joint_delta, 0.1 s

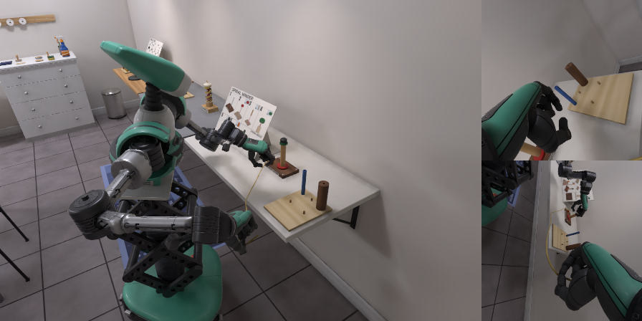R joints 100 111 -78 87 133 -92 -110, 334 -558 250, 43 0 -90, 10 99 4, 0, tips 17 40 107, 19 52 108, 7 45 63, -10 43 56, -22 42 51. L joints 45 16 -54 126 2 -92 43, 461 -45 152, 31 -5 -95, -90 31 -31, 5, tips 18 -32 107, 18 -61 108, 6 -43 74, -10 -40 66, -21 -39 59. Torso joints 230. Base. Camera 299 -1115 840, 5 85 -52, 100 -8 -4

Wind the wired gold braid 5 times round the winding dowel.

R494500503502498501501500t501512492i502489492m500500500r500500500l501499501 L499501500500500501500501t500500500i500500501m500500499r500500500l500500500 T501 B500500500
